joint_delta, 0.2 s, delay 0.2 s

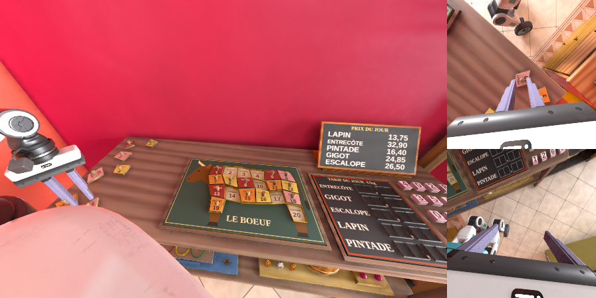R joints -5 115 31 109 -57 103 -149, 335 -382 269, 0 0 -100, 0 -100 0, 128. L joints 88 137 -90 116 95 -91 -124, 102 574 52, -2 -8 -100, -98 21 0, 28. Torso joints 265. Base. Head 36 38. Camera 140 51 467, 64 46 -62, 59 -81 0

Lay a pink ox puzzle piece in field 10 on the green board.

L503502461502482532498500 B500500500 E499500
